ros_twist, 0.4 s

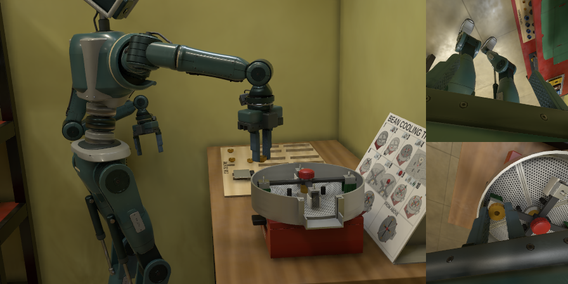R 149 -736 220, 0 1 -100, 100 9 0, 24. L 227 156 37, 0 -24 -97, 44 -87 22, 110. Base. Camera -549 -1676 549, 50 83 -24, 85 -52 -5

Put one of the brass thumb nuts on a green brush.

right_twist: {linear: {x: -0.016, y: -0.029, z: -0.046}, angular: {x: 0.00, y: 0.01, z: 0.02}}
right_gripper: {position: 0.014}
left_twist: {linear: {x: 0.000, y: 0.000, z: 0.000}, angular: {x: 0.00, y: 0.00, z: 0.00}}
left_gripper: {position: 0.110}
cmd_vel: {linear: {x: 0.000, y: 0.000}, angular: {z: 0.000}}
